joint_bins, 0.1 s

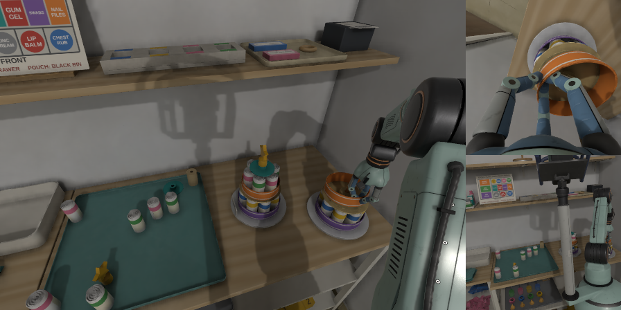R joints 48 31 92 3 55 -41, 336 -395 162, -6 0 -100, 99 -15 -6, 0, tips 0 -9 147, 5 4 146, -6 4 146. Torso joints 287. Base. Camera 52 178 729, 72 -29 -63, -37 -93 0

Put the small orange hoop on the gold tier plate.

128 128 129 128 127 128 4 128 128 128 128 128 128 128 128 128 128 128 128 128
